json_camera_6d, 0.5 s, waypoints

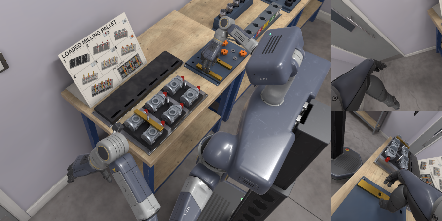R 234 -231 1617, -3 59 81, -65 60 -47, 43, tips 15 18 124, 24 76 125, 6 76 125, -10 40 66, -22 39 59. L -241 215 1000, 4 69 72, 97 15 -20, 96, tips 15 12 123, 21 -106 124, 4 -106 125, -13 -107 122, -28 -104 102. Base. Camera 1215, 3 -59 -81
{"right": {"position": [0.234, -0.231, 1.617], "rotation": [0.761, 0.538, -0.363, -0.648, 0.600, -0.469], "gripper": 0.043, "thumb": [0.015, 0.018, 0.124], "index": [0.024, 0.076, 0.125], "middle": [0.006, 0.076, 0.125], "ring": [-0.010, 0.040, 0.066], "little": [-0.022, 0.039, 0.059]}, "left": {"position": [-0.241, 0.215, 1.000], "rotation": [0.243, -0.710, 0.661, 0.969, 0.149, -0.197], "gripper": 0.096, "thumb": [0.015, 0.012, 0.123], "index": [0.021, -0.106, 0.124], "middle": [0.004, -0.106, 0.125], "ring": [-0.013, -0.107, 0.122], "little": [-0.028, -0.104, 0.102]}, "base": [0.000, 0.000, 0.000]}

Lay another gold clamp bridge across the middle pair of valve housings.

{"right": {"position": [0.236, -0.227, 1.628], "rotation": [0.759, 0.539, -0.365, -0.650, 0.602, -0.464], "gripper": 0.044, "thumb": [0.015, 0.017, 0.124], "index": [0.023, 0.077, 0.126], "middle": [0.006, 0.077, 0.125], "ring": [-0.010, 0.040, 0.066], "little": [-0.021, 0.039, 0.059]}, "left": {"position": [-0.241, 0.215, 1.000], "rotation": [0.243, -0.710, 0.661, 0.969, 0.148, -0.197], "gripper": 0.096, "thumb": [0.015, 0.012, 0.123], "index": [0.021, -0.106, 0.124], "middle": [0.004, -0.106, 0.125], "ring": [-0.013, -0.107, 0.122], "little": [-0.028, -0.104, 0.102]}, "base": [0.000, 0.000, 0.000]}
